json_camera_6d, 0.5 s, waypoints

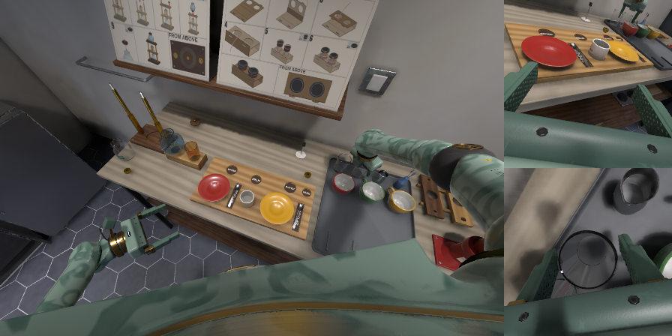R 468 -4 813, 36 39 85, 42 74 -52, 69. L -269 170 618, 81 -35 47, 58 60 -55, 110. Base. Camera 725, 0 -57 -82
{"right": {"position": [0.468, -0.004, 0.813], "rotation": [0.833, -0.543, -0.102, 0.422, 0.745, -0.517], "gripper": 0.069}, "left": {"position": [-0.269, 0.170, 0.618], "rotation": [0.090, -0.723, -0.684, 0.581, 0.596, -0.554], "gripper": 0.110}, "base": [0.000, 0.000, 0.000]}

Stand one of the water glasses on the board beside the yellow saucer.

{"right": {"position": [0.468, -0.004, 0.813], "rotation": [0.830, -0.549, -0.098, 0.430, 0.742, -0.515], "gripper": 0.045}, "left": {"position": [-0.269, 0.170, 0.618], "rotation": [0.090, -0.723, -0.685, 0.581, 0.597, -0.554], "gripper": 0.110}, "base": [0.000, 0.000, 0.001]}
